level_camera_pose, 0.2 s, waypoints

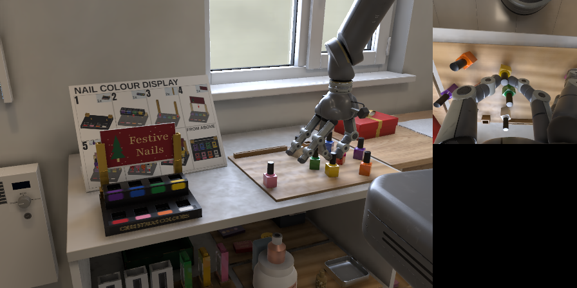R 327 380 964, 0 100 0, -94 0 -35, 12, tips 0 -19 176, 30 122 159, 0 16 178, -30 122 159. Camera 1260, 0 34 94, 100 1 0
R582595491500600500406500465012t500500500i500500500m500500500r500500500

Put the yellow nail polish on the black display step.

R582593491500600500406500465000t500526487i500492506m500460476r500491507
